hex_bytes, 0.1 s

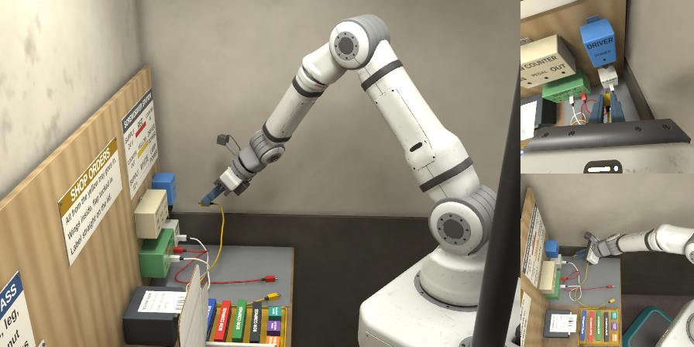R -145 669 1335, -70 71 13, 26 8 96, 11. Camera 856, -1 41 91, 100 1 0

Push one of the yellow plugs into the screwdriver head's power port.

89B83E851861876736FFF
